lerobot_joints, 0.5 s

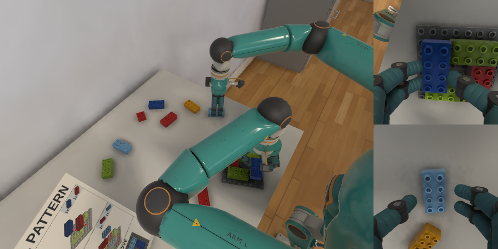R joints 112 53 -71 84 92 -91 -67, 582 -120 46, -2 2 -100, -55 83 3, 46, tips 0 -32 146, 12 31 147, -12 31 147. L joints 113 42 -68 125 -87 93 135, 349 6 51, -4 -3 -100, 88 47 -4, 25, tips 0 21 144, 12 -22 146, -12 -22 146. Torso joints 329. Base. Camera 292 353 640, 43 -44 -79, -76 -65 -5
{"right_j1.pos": 112.4, "right_j2.pos": 52.7, "right_j3.pos": -71.1, "right_j4.pos": 84.1, "right_j5.pos": 92.2, "right_j6.pos": -90.8, "right_j7.pos": -66.9, "right_grip.pos": 36, "right_thumb_x.pos": 0.0, "right_thumb_y.pos": -32.1, "right_thumb_z.pos": 145.6, "right_index_x.pos": 11.5, "right_index_y.pos": 30.6, "right_index_z.pos": 146.8, "right_middle_x.pos": -11.5, "right_middle_y.pos": 30.6, "right_middle_z.pos": 146.8, "left_j1.pos": 112.7, "left_j2.pos": 42.5, "left_j3.pos": -68.0, "left_j4.pos": 124.5, "left_j5.pos": -87.5, "left_j6.pos": 93.0, "left_j7.pos": 134.9, "left_grip.pos": 20, "left_thumb_x.pos": 0.0, "left_thumb_y.pos": 20.8, "left_thumb_z.pos": 144.1, "left_index_x.pos": 11.5, "left_index_y.pos": -21.8, "left_index_z.pos": 145.9, "left_middle_x.pos": -11.5, "left_middle_y.pos": -21.6, "left_middle_z.pos": 146.1, "t1.pos": 329.0, "forward.pos": 0.0, "left.pos": 0.0, "turn_left.pos": 0.0}

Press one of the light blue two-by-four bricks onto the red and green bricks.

{"right_j1.pos": 110.4, "right_j2.pos": 52.1, "right_j3.pos": -71.6, "right_j4.pos": 83.9, "right_j5.pos": 90.6, "right_j6.pos": -89.0, "right_j7.pos": -67.2, "right_grip.pos": 15, "right_thumb_x.pos": 0.0, "right_thumb_y.pos": -17.5, "right_thumb_z.pos": 145.1, "right_index_x.pos": 11.5, "right_index_y.pos": 16.7, "right_index_z.pos": 146.3, "right_middle_x.pos": -11.5, "right_middle_y.pos": 16.7, "right_middle_z.pos": 146.3, "left_j1.pos": 110.6, "left_j2.pos": 41.9, "left_j3.pos": -69.9, "left_j4.pos": 124.0, "left_j5.pos": -90.8, "left_j6.pos": 91.8, "left_j7.pos": 134.0, "left_grip.pos": 9, "left_thumb_x.pos": 0.0, "left_thumb_y.pos": -1.6, "left_thumb_z.pos": 134.4, "left_index_x.pos": 11.5, "left_index_y.pos": -2.9, "left_index_z.pos": 139.1, "left_middle_x.pos": -11.5, "left_middle_y.pos": -1.7, "left_middle_z.pos": 139.1, "t1.pos": 329.0, "forward.pos": 0.0, "left.pos": 0.0, "turn_left.pos": 0.0}
